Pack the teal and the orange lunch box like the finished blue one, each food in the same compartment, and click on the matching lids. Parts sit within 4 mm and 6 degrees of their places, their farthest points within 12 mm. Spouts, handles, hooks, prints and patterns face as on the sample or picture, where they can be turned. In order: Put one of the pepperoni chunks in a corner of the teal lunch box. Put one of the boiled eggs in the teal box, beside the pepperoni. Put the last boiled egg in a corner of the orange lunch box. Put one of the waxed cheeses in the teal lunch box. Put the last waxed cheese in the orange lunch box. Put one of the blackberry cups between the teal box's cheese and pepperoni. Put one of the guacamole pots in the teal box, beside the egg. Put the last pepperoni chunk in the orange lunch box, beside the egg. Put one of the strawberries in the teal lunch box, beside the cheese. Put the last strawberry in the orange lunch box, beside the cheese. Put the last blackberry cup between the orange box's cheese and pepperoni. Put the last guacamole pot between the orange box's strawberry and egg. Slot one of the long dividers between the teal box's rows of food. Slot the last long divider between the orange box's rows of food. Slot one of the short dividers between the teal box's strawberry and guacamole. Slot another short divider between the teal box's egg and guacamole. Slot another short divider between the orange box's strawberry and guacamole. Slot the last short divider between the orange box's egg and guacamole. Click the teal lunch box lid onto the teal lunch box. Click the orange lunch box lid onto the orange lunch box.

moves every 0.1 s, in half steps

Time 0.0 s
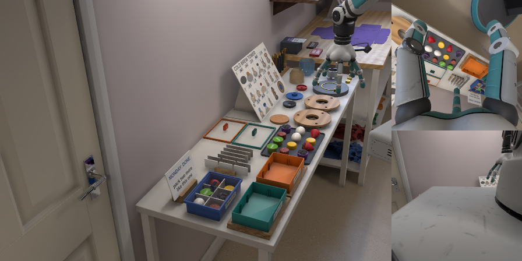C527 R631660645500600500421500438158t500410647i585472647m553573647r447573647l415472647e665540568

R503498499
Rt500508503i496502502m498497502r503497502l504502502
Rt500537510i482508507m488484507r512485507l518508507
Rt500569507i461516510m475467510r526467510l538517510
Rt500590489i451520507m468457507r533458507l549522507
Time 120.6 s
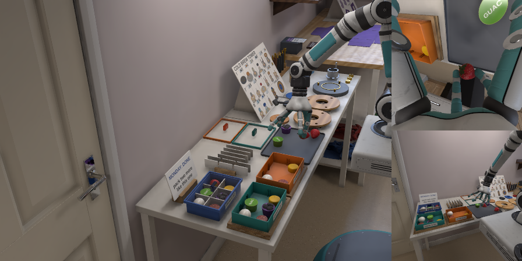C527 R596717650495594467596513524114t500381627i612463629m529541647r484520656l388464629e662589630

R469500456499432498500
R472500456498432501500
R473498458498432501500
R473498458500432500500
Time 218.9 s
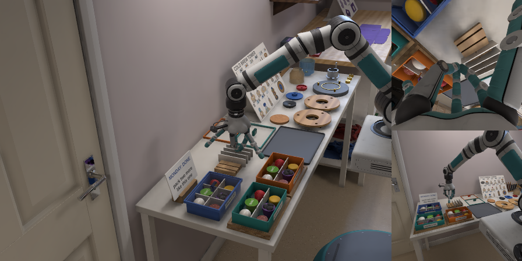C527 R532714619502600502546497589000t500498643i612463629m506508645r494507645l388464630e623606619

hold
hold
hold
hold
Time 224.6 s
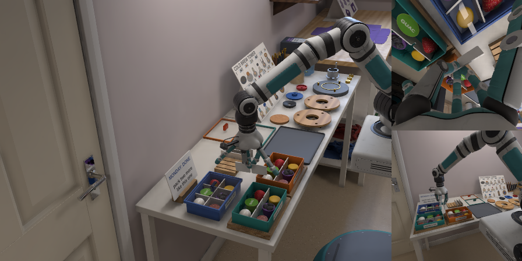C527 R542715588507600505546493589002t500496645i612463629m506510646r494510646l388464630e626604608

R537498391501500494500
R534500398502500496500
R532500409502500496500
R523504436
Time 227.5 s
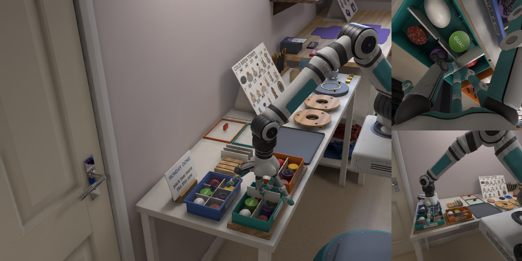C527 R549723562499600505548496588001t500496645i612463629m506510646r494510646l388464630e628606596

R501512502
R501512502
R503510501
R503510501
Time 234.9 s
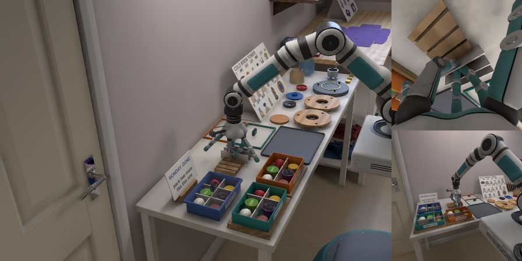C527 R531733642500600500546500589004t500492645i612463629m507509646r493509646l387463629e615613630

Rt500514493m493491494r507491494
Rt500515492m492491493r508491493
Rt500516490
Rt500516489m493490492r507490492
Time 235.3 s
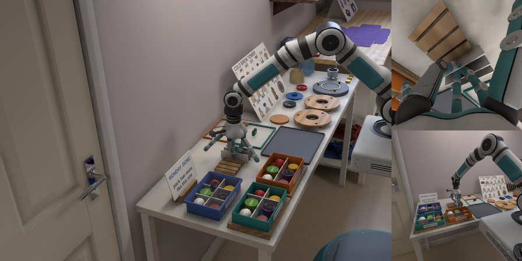C527 R531733642500600500546500589001t500495645i612463629m506509645r494509645l387463629e615613630

Rt500516490
hold
Rm493489492r507489492
hold
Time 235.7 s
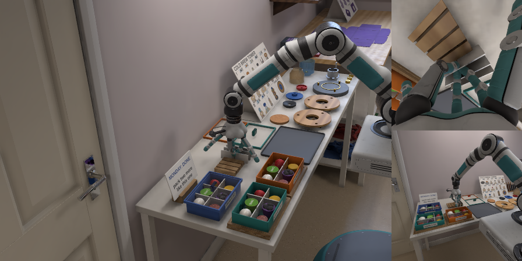C527 R531733642500600500546500589001t500496645i612463629m506510645r495510645l387463629e615613630

hold
R502484503
R501466502
R503438501
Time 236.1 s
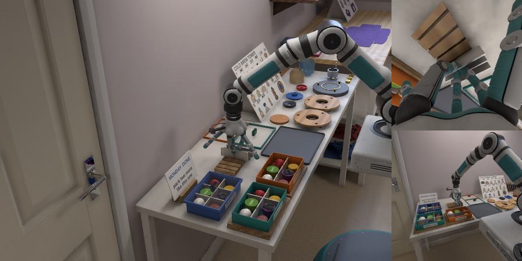C527 R531728642500600500546500589001t500496645i612463629m506510645r495510645l387463629e616612629

R505420492
R508430457501500497500
R511454417502500496500
R514476392502500496500
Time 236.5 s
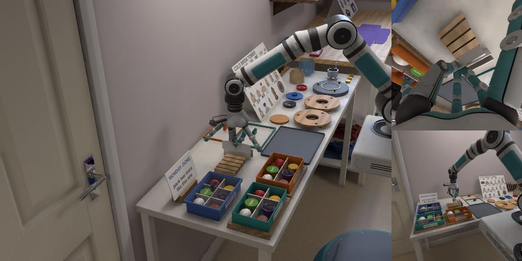C527 R532715630501600501546498589001t500496645i612463629m506510645r495510645l387463629e622606625

R517492382502500496500
R517498382502500496500
R516498380501500494500
R516498380501500494500
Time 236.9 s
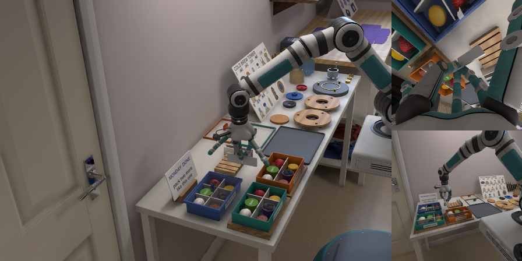C527 R536715603505600503546495589001t500496645i612463629m506510645r495510645l387463629e623606614

R516498380
R519498381501500497500
R519498381502500496500
R517498382501500494500
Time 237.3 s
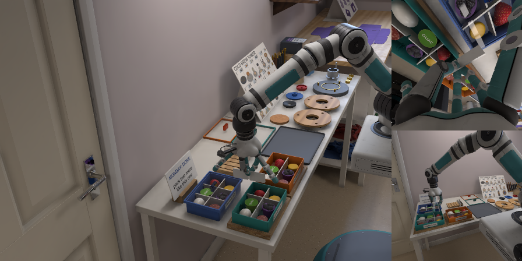C527 R539715576508600506546491588001t500496645i612463629m506510645r495510645l387463629e622608603

R516498383500500496500
R516500388501500497500
R515500398501500497500
R510504427
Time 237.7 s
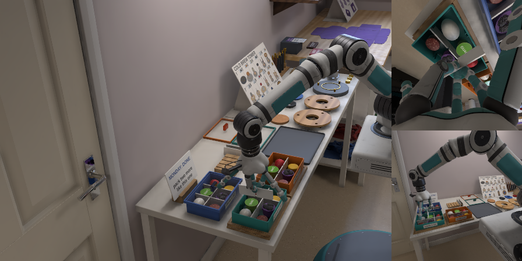C527 R542715552511599507546489588001t500496645i612463629m506510645r495510645l387463629e620614592

R507506460
R506504484
R502502496
hold
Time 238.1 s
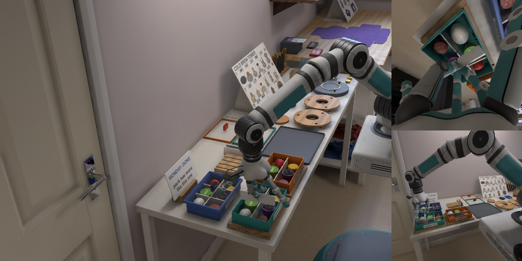C527 R543717548511599506546490588001t500496645i612463629m506510645r495510645l387463629e620616589

hold
hold
R501506497498502504500
R500512496496502505500
R501512497
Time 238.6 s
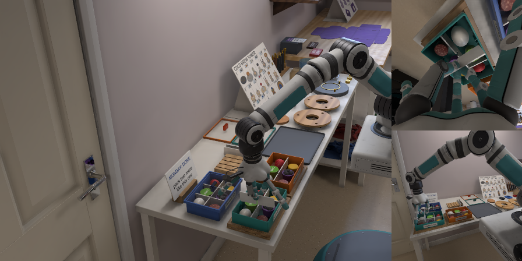C527 R542718548509599505547492588001t500496645i612463629m506510645r494510645l387463629e620616589

R500510500
R499506503
R499502503501500502500
R501502502503500505500
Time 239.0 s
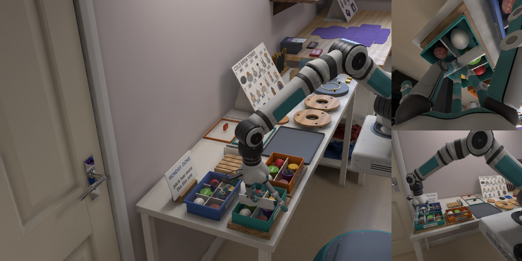C527 R541720548508600505547492588001t500496645i612463629m506510645r495510645l387463629e619616589

R504502500504500510500
R506504498503500508500
R506506498502500503500
R503508501
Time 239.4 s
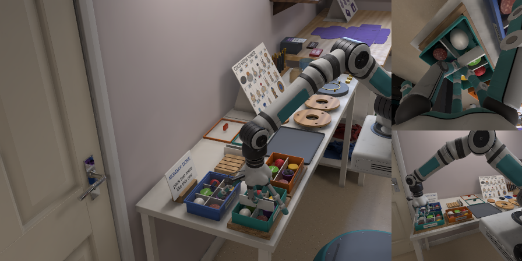C527 R542721548504600507547492588001t500496645i612463629m506510645r495510645l387463629e621615588

hold
hold
R504500502
hold
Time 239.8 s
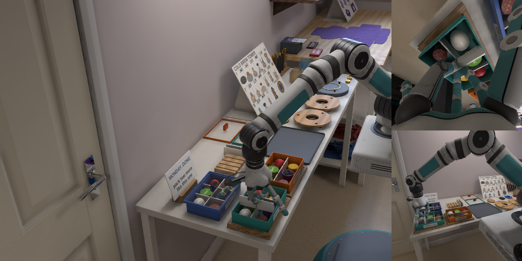C527 R542722548504600507547492588001t500496645i612463629m506510645r495510645l387463629e620616588

hold
hold
R504504502499500503500
R505508504499500506500
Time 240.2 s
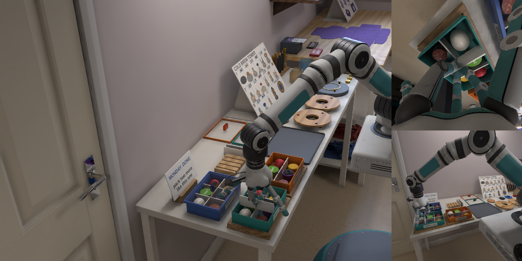C527 R542723548502600507547493588001t500496645i612463629m506510645r495510645l387463629e621615588

R504508502498500504500
R504510502
R501512502
R501512502
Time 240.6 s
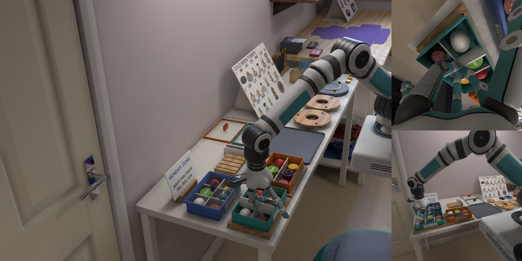C527 R542725548501600506547494588001t500496645i612463629m505510645r495510645l387463629e621615588

R501512502
R501510502
hold
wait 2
R503498501t500507496m498495497r503495497
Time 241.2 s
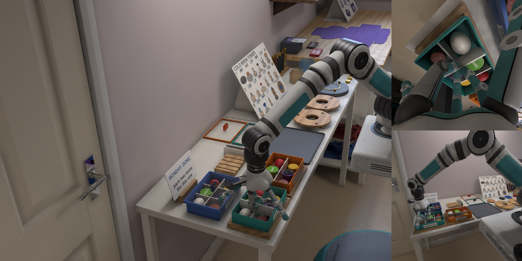C527 R542727548501600506547494588001t500496645i612463629m505510645r494510645l387463629e620616588

R503494501t500500499m501500500r499500500
R502486503495500503500t500499500m502500500r498500500
R502476503489500505500m502500500r498500500
R503466505485500507500t500500499m501500499r499500499
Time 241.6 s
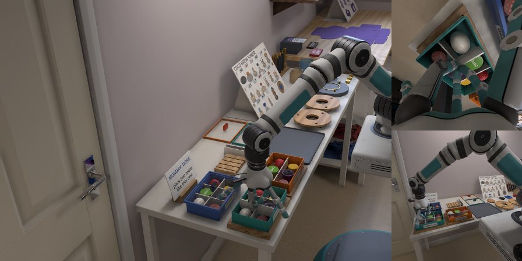C527 R542724548500600502547498588006t500494646i612463629m508511646r492511646l387463629e622613590

R504466502484498508500t500499499m501501499r499501499
R500478496483498506500t500492500m502503500r498503500
R495492489486500504500t500492501m502503501r498502501
R496504490m501501501
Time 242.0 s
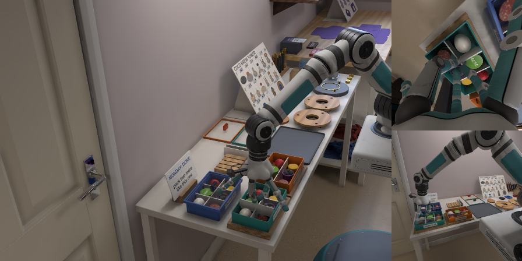C527 R541720547495599490547511588012t500489645i612463629m509513645r491512646l387463629e625609594

R501512497498500501500t500497501r500500501
R503516501m499499501
R503516501t500499501
R503518501
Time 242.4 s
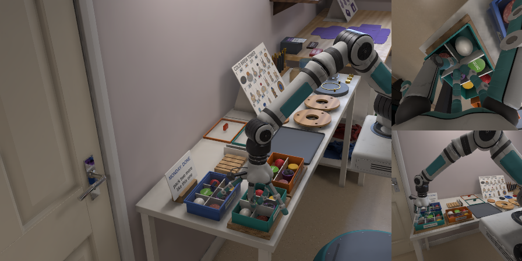C527 R541723546495599490547512588014t500486646i612463629m509512646r491512646l387463629e624610593

R503520501
R503522501
R503520501r500500501
R503514501
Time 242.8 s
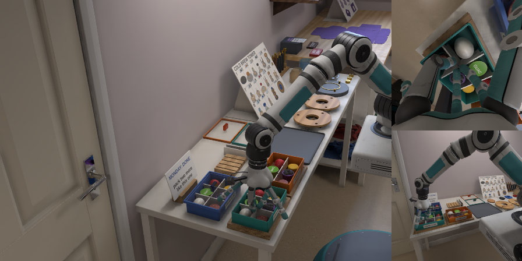C527 R541727546494599490547512588012t500485647i612463629m508511646r492511646l387463629e623612592

R503506501m501502501
R503498501m501503502r499502502
R502486499r499503502
R503466501m501503502
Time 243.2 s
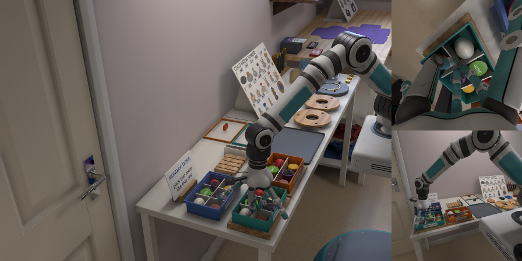C527 R541726546495599490547512588013t500485647i612463629m509512647r492512647l387463629e623611592

R505450504m500501500
R506448510r500500499
R509456513m500499499
R508470512
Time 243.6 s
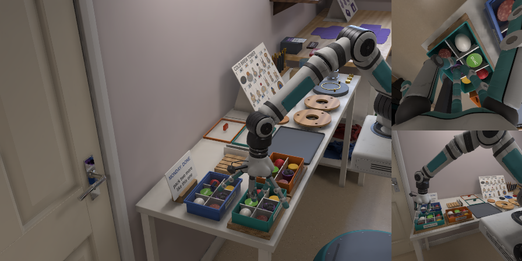C527 R542716548494599489547512588014t500485647i612463629m509513647r492512647l387463629e627607595

R505482508
hold
R504496502
hold
hold
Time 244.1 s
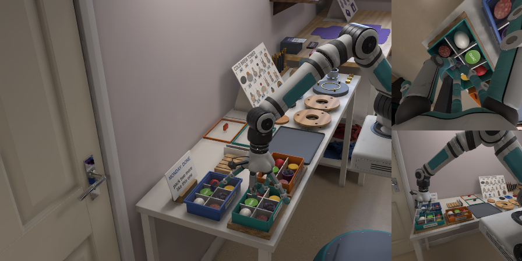C527 R543714549494599490547512588014t500485647i612463629m509512646r491512646l387463629e628606596

hold
R500498519
R497498540
R496500571
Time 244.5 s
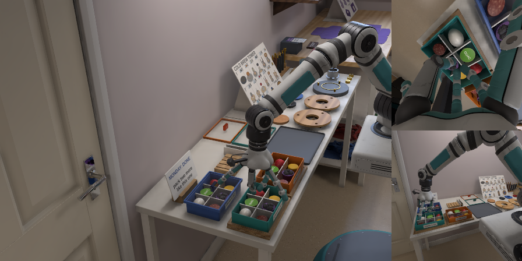C527 R542714555494599489547512588014t500485647i612463629m509512646r491512646l387463629e628605598

R495502600502500499500
R493502619503500498500
R490502622506500498500
R490502622506500498500
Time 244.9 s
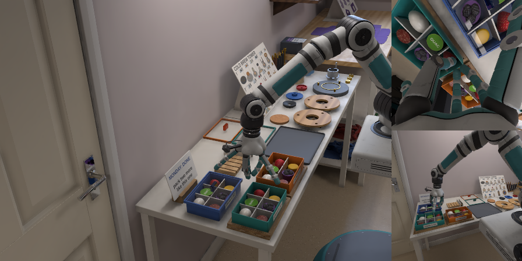C527 R540715581496600492547509588014t500485647i612463629m509512646r491512646l387463629e629603607

R491502624505500497500
R491502627505500497500
R491502624506500498500
R491502624506500498500
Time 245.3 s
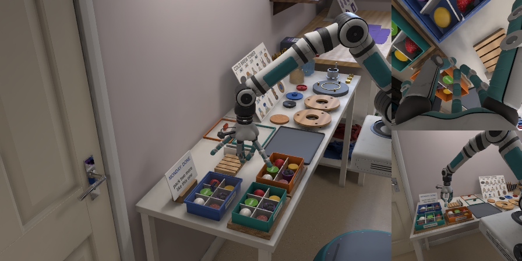C527 R537716609498600495547505588014t500485647i612463629m509512646r491512646l387463629e627603616

R491502624506500498500
R491502624
R490502622504500500500
R492512614505500497500
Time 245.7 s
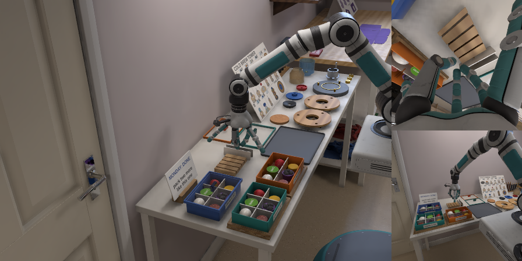C527 R535717636499600498547502588014t500485647i613463629m509512646r491512646l387463629e625605625

R492524600
R496530564504500500500
R501528528
R502516506
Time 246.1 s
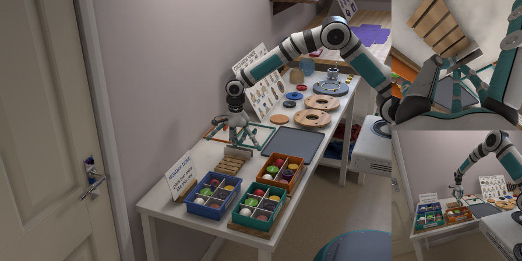C527 R534724648500600500547500588014t500485647i612463629m509512646r491512646l387463629e620609631

R503508501
hold
hold
hold
hold
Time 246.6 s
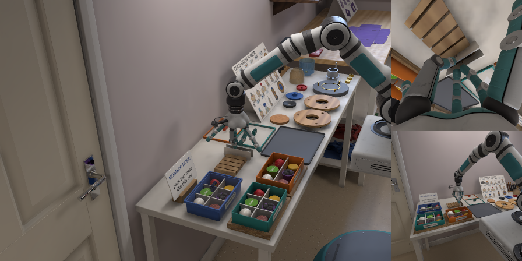C527 R534725648500600500547500588014t500485647i612463629m509512646r491512646l387463629e620609631

R503508501
R504520502498500501500
R505526504
R503524505
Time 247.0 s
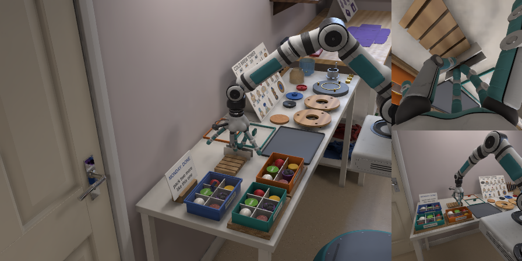C527 R534729648500600500547500588014t500485647i612463629m509512646r491512646l387463629e618610632

R504520502
R503516501
R503508501
hold
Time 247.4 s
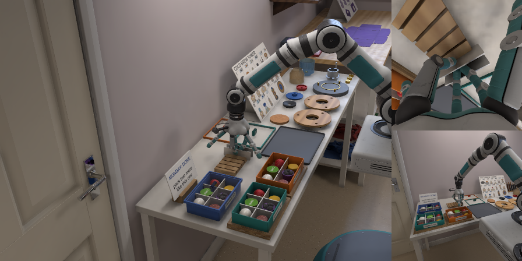C527 R534732649500600500547500588013t500485647i612463629m509512646r491512646l387463629e617612632

R503498501
hold
Rt500512496m496495499r503495499
Rt500515494m493491494r505493497
Rt500515494m493491494r506491495
Rt500514492m493490492r507491493
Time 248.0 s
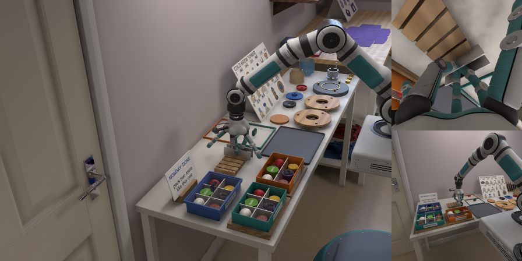C527 R534733649500600500547500588002t500494645i612463629m506509645r493509646l387463629e617612632

Rt500516491m493490493r508491493
Rt500517490r506490493
Rt500516490
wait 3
R504484502
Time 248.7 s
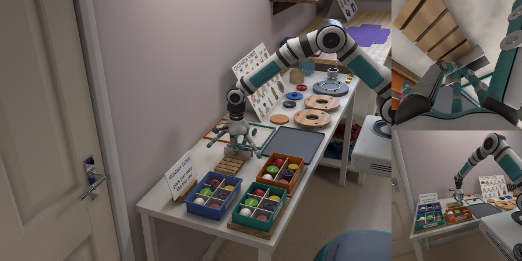C527 R534732648500600499547501588001t500496645i612463629m505510645r494510645l387463629e617612632

R504464502
R504436502
R508420495
R536430470502500496500
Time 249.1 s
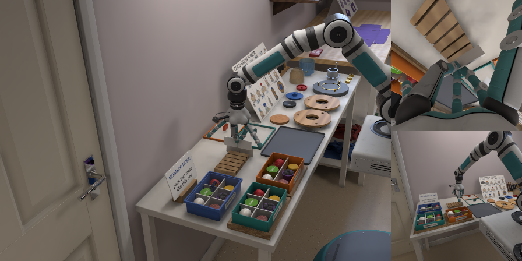C527 R536718647500600500547500588001t500496645i613463629m505510646r494510645l387463629e622607631

R568454443503500493500
R586476426503500493500
R593492422505500492500
R594500421505500492500
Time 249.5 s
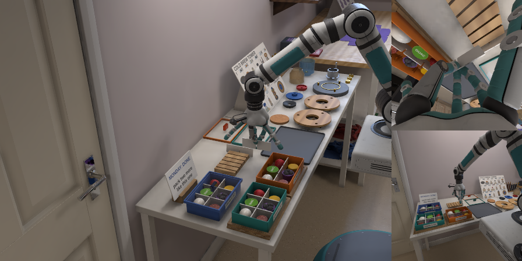C527 R555714631505600503547495588001t500496645i613463629m505510646r494510645l387463629e636597624

R593500422505500492500
R589498424502500492500
R582500431502500492500
R560506452
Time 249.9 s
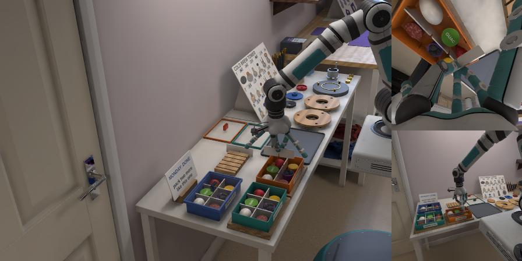C527 R573715615510599506546490588001t500496645i613463629m505510646r494510645l387463629e648592618

R535508473
R516506488
R507504496
hold
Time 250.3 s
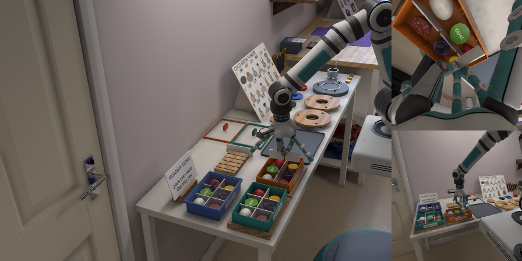C527 R576716613510599506546490588001t500496645i613463629m505510646r494510645l387463629e650591617

hold
hold
R499506498
R497514495
R497514495
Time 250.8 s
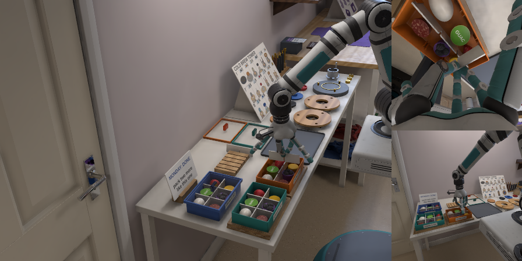C527 R575718612510599506546490588001t500496645i613463629m505510646r494510645l387463629e648592617

R500510500
R499506503
R498502504
R501502502503500505500
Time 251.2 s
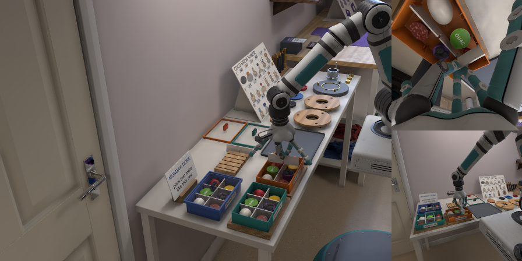C527 R575720612510599506546490588001t500496645i613463629m505510646r494510645l387463629e646593617

R504504500505500508500
R506504498504500507500
R504506500
R504506500501500502500
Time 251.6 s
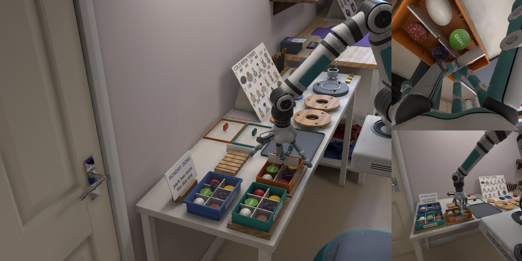C527 R575721612506599509547489588001t500496645i613463629m505510646r494510645l387463629e648592616

R503504501
hold
hold
hold
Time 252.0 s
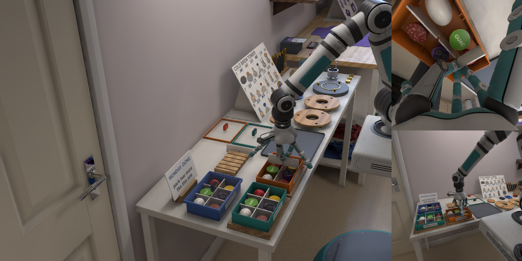C527 R575722612506599509547489588001t500496645i613463629m505510646r494510645l387463629e648592616

R501504502498500501500
R502506503496498500500
R502508503
R502510503
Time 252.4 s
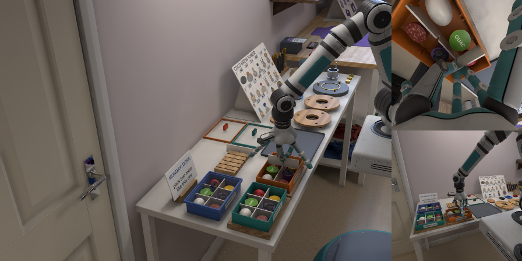C527 R575723612506600507546491588001t500496645i613463629m505510646r494510645l387463629e647592616

R503512501
R503512501
R501512502
R501510502
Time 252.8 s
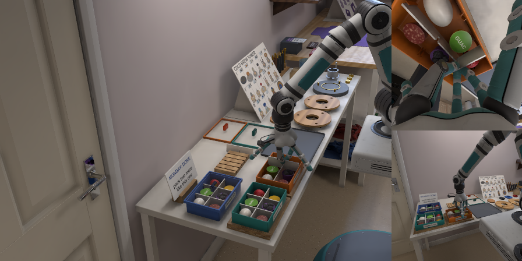C527 R575726612505600507546491588001t500496645i613463629m505510645r494510646l387463629e645593616

R501506502
hold
hold
Rt500514490
Rt500507496m498495497r502495497
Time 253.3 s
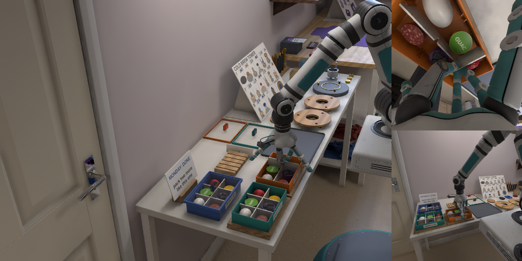C527 R575726612506600507546491588001t500496645i613463629m505510645r494510646l387463629e645593616

R501496502497500499500t500499500m501500500r499500500
R501486502492500503500m502500500r498500500
R502478503488502508500m502500500r498500500
R505470504486502511500t500500499m502500499r498500499
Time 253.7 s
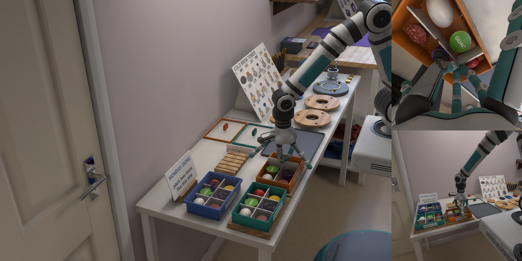C527 R575723612502600501547498588005t500495645i613463629m507511646r492511646l387463629e648592617

R504468502483500514500t500499499m502501499r499501499
R500478496483500511500t500493500m502503500r498503500
R497492488487500509500t500492501m502502501r498502501
R496504490492500505500t500493502r499501501
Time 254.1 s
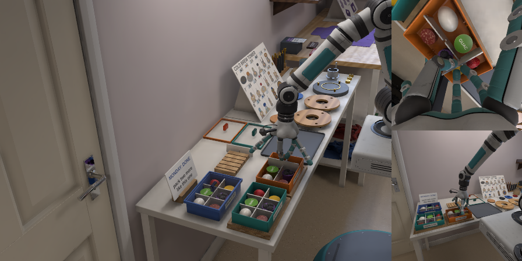C527 R574720610494599490546512588013t500488645i613463629m509513646r490513646l387463629e654590619

R499510498m500499501r500499501
R503516501t500498501
R503518501r501499500
R503520501r501500500
